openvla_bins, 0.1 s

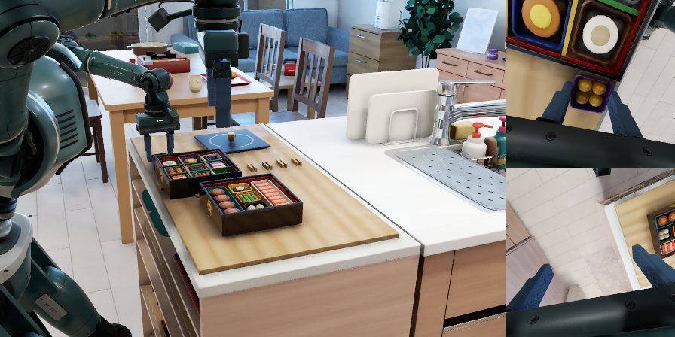R -53 -93 865, 0 93 37, -17 -36 92, 110. L -259 -37 1566, 0 93 36, -91 15 -39, 48. Base. Camera 590, 0 -93 -37

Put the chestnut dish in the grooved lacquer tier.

128 128 128 128 128 128 255 128 121 125 128 128 128 80 128 128 128
